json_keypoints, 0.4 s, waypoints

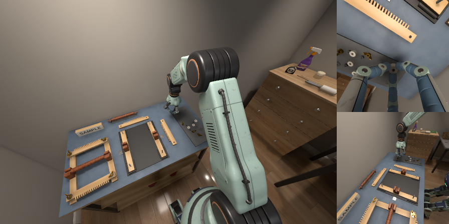R 536 -90 100, 0 -1 -100, 100 0 0, 14, tips 0 -14 146, 14 7 147, -14 8 147. Base. Camera 44 177 710, 61 -28 -74, -42 -91 0
{"arm": {"points": [535.6, -88.7, 220.2, 518.6, -89.8, 100.2, 552.9, -89.6, 100.2], "thumb": [0.0, -14.0, 146.5], "index": [13.6, 7.5, 146.5], "middle": [-13.8, 8.0, 146.7]}, "base": [0.0, 0.0, 0.000]}

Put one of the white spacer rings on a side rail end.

{"arm": {"points": [544.5, 73.5, 224.7, 534.3, 72.7, 104.7, 554.3, 72.8, 104.7], "thumb": [0.0, -7.5, 143.6], "index": [5.3, 3.1, 142.5], "middle": [-4.8, 2.7, 142.0]}, "base": [0.0, 0.1, 0.000]}
